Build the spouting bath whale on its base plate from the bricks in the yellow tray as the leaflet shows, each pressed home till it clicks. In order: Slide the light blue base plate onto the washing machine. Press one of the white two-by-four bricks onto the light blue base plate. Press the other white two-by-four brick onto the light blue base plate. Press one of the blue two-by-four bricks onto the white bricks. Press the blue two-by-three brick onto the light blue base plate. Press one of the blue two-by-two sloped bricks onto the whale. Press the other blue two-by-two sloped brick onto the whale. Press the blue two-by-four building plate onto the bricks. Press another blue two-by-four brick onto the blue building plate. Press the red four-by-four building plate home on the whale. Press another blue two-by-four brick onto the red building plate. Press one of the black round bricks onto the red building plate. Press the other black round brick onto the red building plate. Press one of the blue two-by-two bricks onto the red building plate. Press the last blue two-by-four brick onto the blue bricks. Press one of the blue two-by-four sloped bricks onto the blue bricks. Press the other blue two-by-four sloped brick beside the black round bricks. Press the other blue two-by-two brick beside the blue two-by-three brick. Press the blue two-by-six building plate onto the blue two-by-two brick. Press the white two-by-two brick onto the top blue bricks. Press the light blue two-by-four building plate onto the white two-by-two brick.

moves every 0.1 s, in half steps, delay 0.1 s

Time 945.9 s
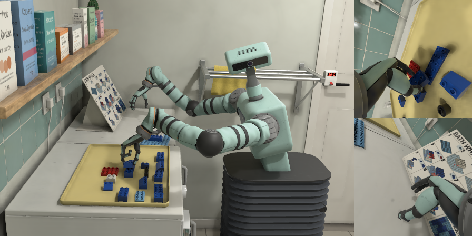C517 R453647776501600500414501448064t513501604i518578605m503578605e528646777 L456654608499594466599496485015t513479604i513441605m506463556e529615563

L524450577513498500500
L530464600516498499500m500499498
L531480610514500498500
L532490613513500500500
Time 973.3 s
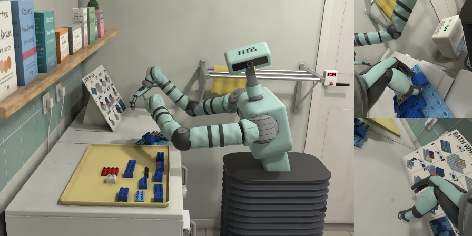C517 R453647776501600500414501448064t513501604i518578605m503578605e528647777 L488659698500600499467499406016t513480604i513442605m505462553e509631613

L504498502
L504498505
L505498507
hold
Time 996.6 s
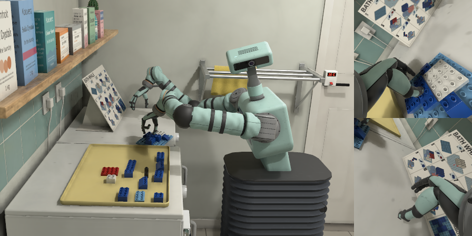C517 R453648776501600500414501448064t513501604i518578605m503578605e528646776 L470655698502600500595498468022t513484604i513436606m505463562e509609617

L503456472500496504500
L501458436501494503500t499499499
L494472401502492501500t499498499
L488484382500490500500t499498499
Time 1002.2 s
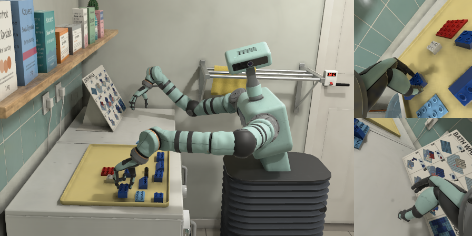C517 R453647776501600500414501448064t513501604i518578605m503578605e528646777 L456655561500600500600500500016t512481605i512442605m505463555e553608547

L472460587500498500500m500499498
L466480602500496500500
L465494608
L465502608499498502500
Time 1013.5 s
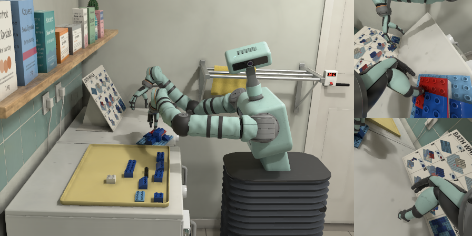C517 R453647776501600500414501448064t513501604i518578605m503578605e528646777 L474654713500600501543501410022t513485605i513436605m505464562e509620623

L504524497
L501528498
L498514499500500500500t503501500
L496492498t503502501
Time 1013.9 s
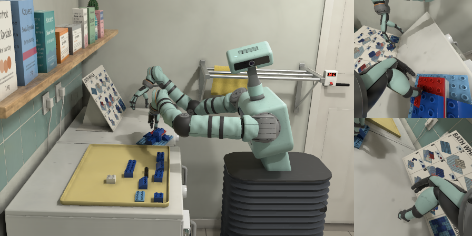C517 R454647776500600500414500448064t513501604i518578605m503578605e528646777 L475655713500600500543500410021t510483604i513436605m505464562e509621624

L498466499t503502501
L506444496
L520456483t500499500
L528480472t499499500
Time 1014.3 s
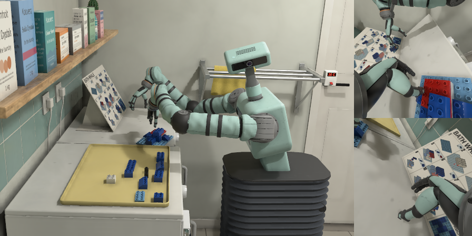C517 R453648776501600500414501448064t513501604i518578605m503578605e528646777 L475648713500600500543500410023t513485605i513436605m505464562e509617624

L529494470
L526500471
L516506481
L505510494
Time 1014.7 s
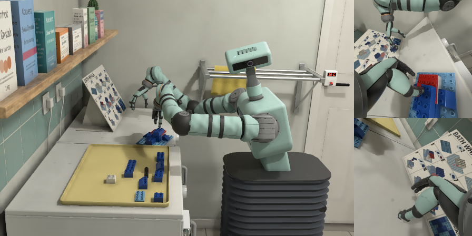C517 R453647776501600500414501448064t513501604i518578605m503578605e528646777 L480648707500600501543501410022t513484605i513436605m505464562e508616616

L503518499
L503524499
L502528496
L499532497t501500500
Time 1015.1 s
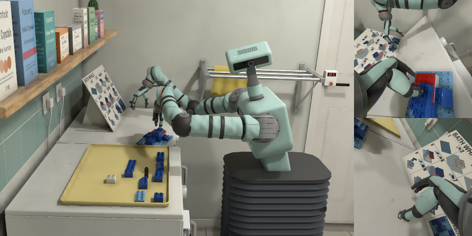C517 R454647776500600500414500448064t513501604i518578605m503578605e528646777 L481650707500600500543500410021t511484604i513436605m505464562e508618615

L498514499t502501500
L496492498
L498478499t502501501
L502470501
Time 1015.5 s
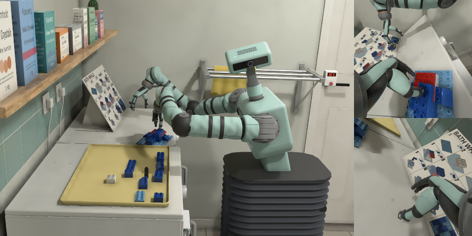C517 R453648776501600500414501448064t513501604i518578605m503578605e528647776 L480650707501600499543499410022t513485604i513436605m505464562e508618615

L495476509t500500501
L483488520t499500500
L475496528
L476502526
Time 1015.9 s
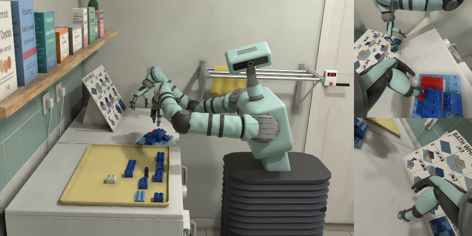C517 R453647776501600500414501448064t513501604i518578605m503578605e528646777 L477647710500600500543500410022t513485605i513436605m505464562e508615619

L486518515
L498532504
L502530496
L504522497
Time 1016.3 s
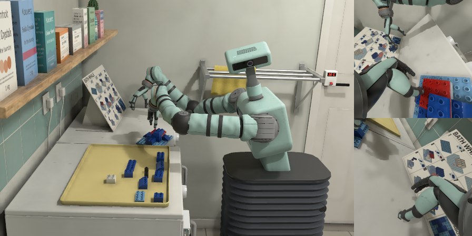C517 R453647776501600500414501448064t513501604i518578605m503578605e528646777 L474652713500600500543500410022t512485605i513436605m505464562e509618624

L504520497
L503522499
L503520499
L502526496t501499500
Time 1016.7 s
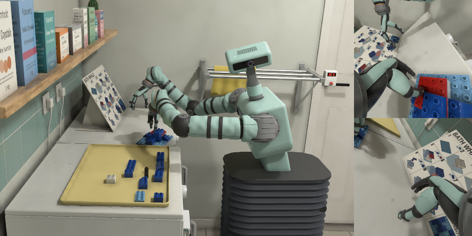C517 R453647776500600500414500448064t513501604i518578605m503578605e528646777 L475655713500600500543500410023t512485604i513436605m505464562e509621623

L499526497
hold
Lt503500501
hold
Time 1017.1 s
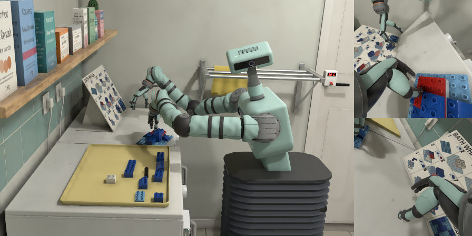C517 R453647776501600500414501448064t513501604i518578605m503578605e528646776 L475656713501600499543499410022t511484603i513436605m505464562e509621624

L498520499t504500502
L498508499
L499492497
L501470498
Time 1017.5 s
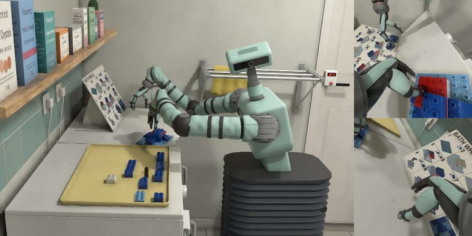C517 R453648776501600500414501448064t513501604i518578605m503578605e528646776 L474655713501600499543498410022t513485605i513436605m505464562e509621625

L504448493504502502500t502502500i500498500
L512436463502508501500t499508500i500492500e498468468
L517438432502516501500t498513499i500487500
L517458405502518501500t498515499i500486500
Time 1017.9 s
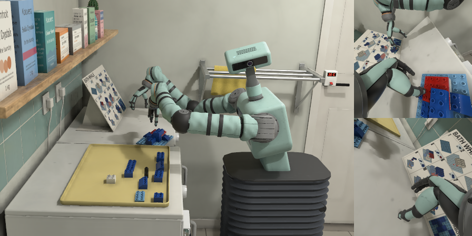C517 R453647776501600500414500448064t513501604i518578605m503578605e528646777 L475645708500600500539500408028t514489605i513432606m505464562e508616621

L517478387500518500500
L519490379499520497500
L519494379499520497500
L521498380498518499500
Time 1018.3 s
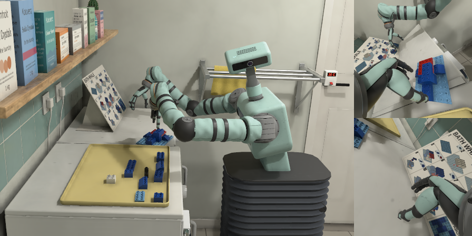C517 R453647776501600500414501448064t513501604i518578605m503578605e528646777 L479641684499600501526501403047t513501604i513420606m505464562e510616599

L521504380499518497500
L518510381497518496500
L517516383496518498500
L519528388498520499500
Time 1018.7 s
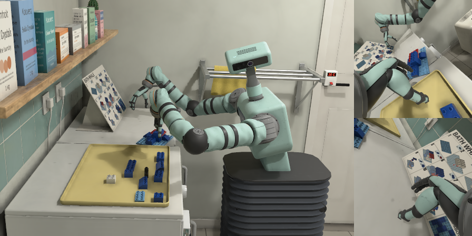C517 R453647776501600500414501448064t513501604i518578605m503578605e528646777 L483643658499600501513501401048t513502604i513420606m505464562e518620577

L518538399499520497500
L512544432499514497500
L506544467499508497500
L502526487498504499500
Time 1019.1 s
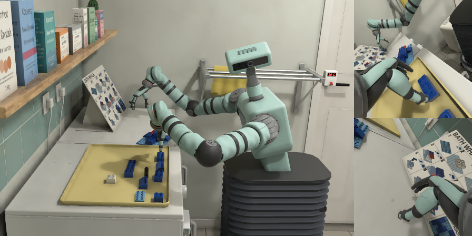C517 R453647776501600500414501448064t513501604i518578605m503578605e528646777 L486651640500600501501501400048t513502604i513420606m505464562e529625563

hold
L503498499
hold
L503500499
L503510499
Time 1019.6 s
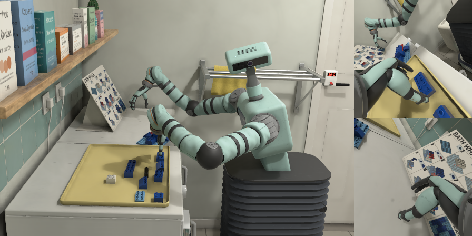C517 R453647776501600500414501448064t513501604i518578605m503578605e528646777 L486654640500600500500500400048t513502604i513420606m505464562e530627563

L504520500498502499500
L504522500
L503522499
L503514499
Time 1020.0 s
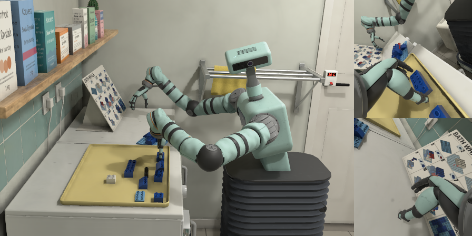C517 R453647776501600500414501448064t513501604i518578605m503578605e528646777 L486658640500600500499500400048t513502604i513420606m505464562e530629563

L502504501t500496500i500502500
Lt500494500i500507500
Li500509500
Lt500495500i500504500
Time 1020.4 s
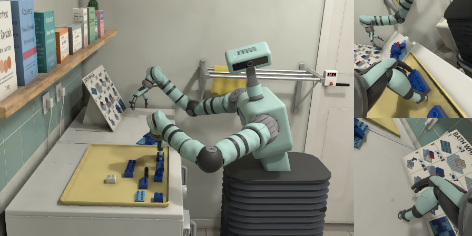C517 R453647776501600500414501448064t513501604i518578605m503578605e528646777 L486660640500600499499499400042t513498604i513424606m505464562e530630563

hold
Lt500487500i500509500m500500498
Lt501480500i501517500m500500497
Lt501480499i502519499
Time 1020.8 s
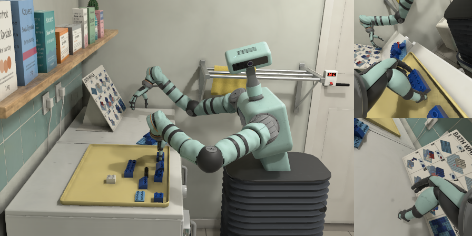C517 R453647776501600500414501448064t513501604i518578605m503578605e528646777 L486660640500600499499499400040t513496604i512425605m505464561e530630563

Lt501479499i502521499m500500497
Lt501480498m500500497
hold
Lm500500497
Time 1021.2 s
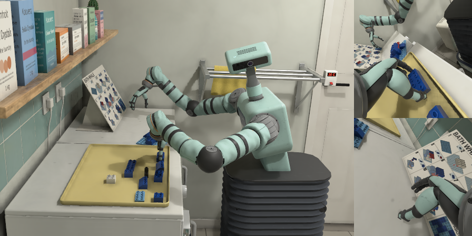C517 R453647776501600500414501448064t513501604i518578605m503578605e528646777 L486660640500600499499499400039t513495605i513425606m505464558e530630563

L501494498
L501472498
L503448504m500500498
L497428528500506500500
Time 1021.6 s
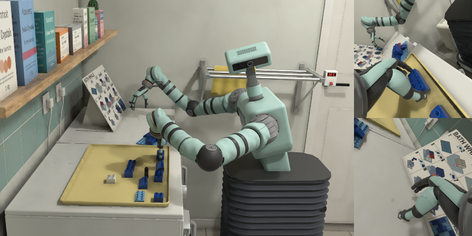C517 R453647776501600500414501448064t513501604i518578605m503578605e528646777 L486656640500600500499500400038t513495604i513425606m506464555e530629563

L491420558500514500500
L484436588500516500500m500499499
L480456606502516501500
L479472615502516501500
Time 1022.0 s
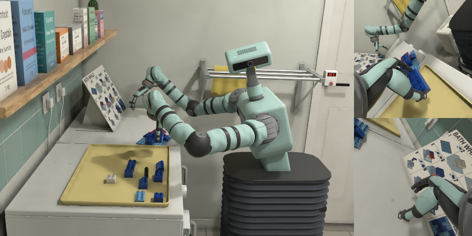C517 R453647776501600500414501448064t513501604i518578605m503578605e528646777 L483642655501600499489500401039t513495604i513425606m506463553e520621574

L480484618501516503500
L479492620501516503500
L479500617501516503500
L479510613501516503500
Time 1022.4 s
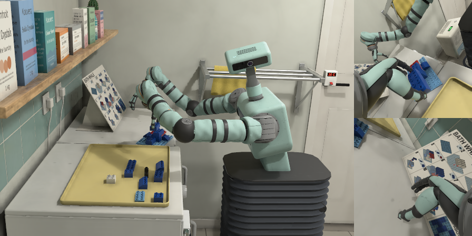C517 R453647776501600500414501448064t513501604i518578605m503578605e528646777 L477639681501600499477500403039t513495604i513425606m506463553e510618600

L482518601502516501500
L491528567503512504500
L497534532503508504500
L500522509
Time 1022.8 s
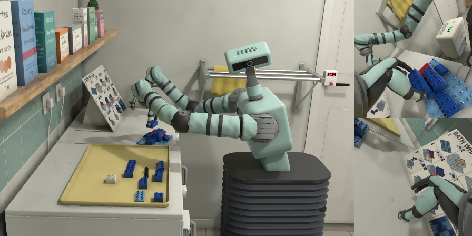C517 R453648776501600500414501448064t513501604i518578605m503578605e528646777 L474644700501600499466500406039t513495604i513425606m506463553e509617624

hold
hold
hold
L502498496
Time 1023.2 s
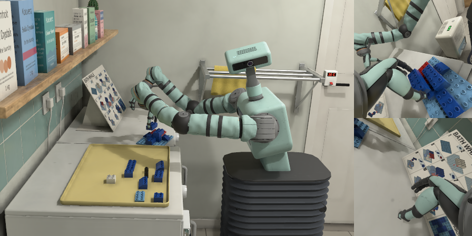C517 R453647776501600500414501448064t513501604i518578605m503578605e528646777 L474646701500600500465500406039t513495604i513425606m506463553e509619626

L501502494
L501516494
L505528496
L509520496
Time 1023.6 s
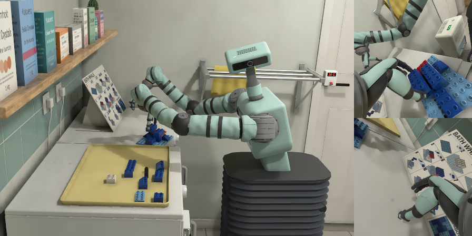C517 R453647776501600500414501448064t513501604i518578605m503578605e528646777 L473649700500600500465500406039t513495604i513425606m506463553e509620626

L509508496
L507502495t502480498
L506502496
L503502495
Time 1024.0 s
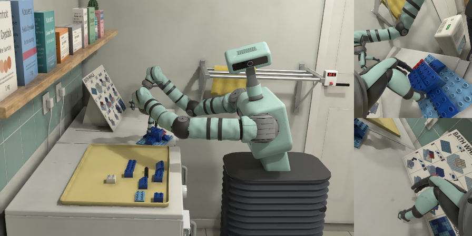C517 R453647776501600500414501448064t513501604i518578605m503578605e528646777 L474652700500600500465500406039t513495604i513425606m506463553e509623624

hold
hold
L504498500
L505498503
L505500503
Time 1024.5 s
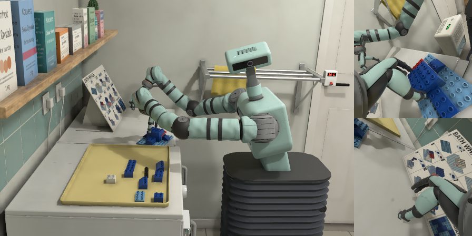C517 R453647776501600500414501448064t513501604i518578605m503578605e528646777 L474652700500600500465500406039t513495604i513425606m506463553e509623624

L505500503
hold
hold
hold
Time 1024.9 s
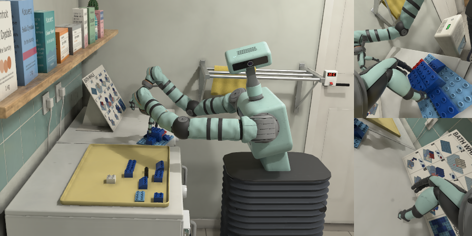C517 R453647776501600500414501448064t513501604i518578605m503578605e528646777 L475653700500600500465500406039t513496604i513425606m506463553e509623624

L503496499t501490500i500510500
Lt499500500i500501500
Lt500501500i500499500
L504492497t500501500i500498500
L504478497t500501500i500498500
L504464500t500496500i500503500m500501509
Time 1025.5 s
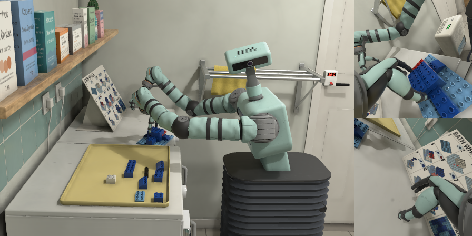C517 R453647776501600500414501448064t513501604i518578605m503578605e528646777 L475652701500600500465500406043t513498604i513423606m506463553e509623624

L506472510t500488500i500511500m500501507
L510490521t501481499i501518499m500500503
L512496524t500499500i500499500m500500503
L511498522t499500500i499499500
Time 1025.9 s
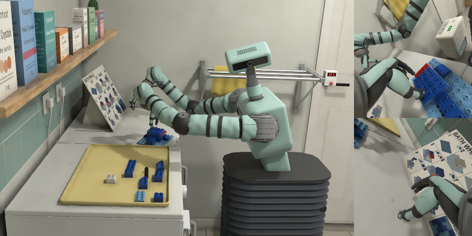C517 R453647776501600500414501448064t513501604i518578605m503578605e528646777 L476648704500600500465500406023t514485604i513436605m506463559e509620627

L509498513i499501500
Lt500492499i501514498m500499500
Lt500499500i500501500m500499501
Lt500497500i500502500
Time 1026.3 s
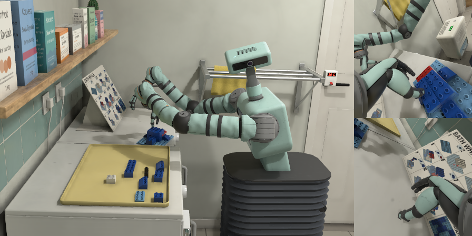C517 R453647776501600500414501448064t513501604i518578605m503578605e528646777 L477648707500600500465500406022t513485604i513439605m506463562e510620630

Lt500501501i500496501
Li500499500
L502500496
L502508496499498502500
L503516499
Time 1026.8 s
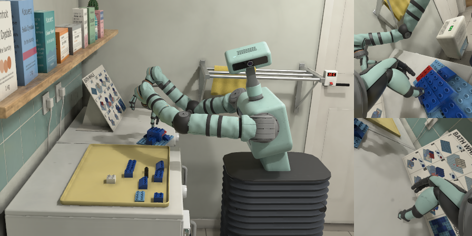C517 R453647776501600500414501448064t513501604i518578605m503578605e528646777 L477648707500600500465500406024t513486605i513436605m506463563e510620630

L503520499
L504522497
L502528496t500499500
L499526497
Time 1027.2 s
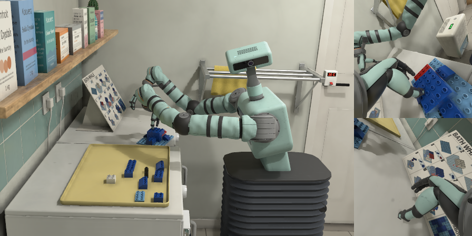C517 R453647776500600500414500448064t513501604i518578605m503578605e528646777 L477651707499600499466499406025t511486605i513436605m506463563e510621630

Lt503498500
L496526498504500497500
Lt504498501
L499524497
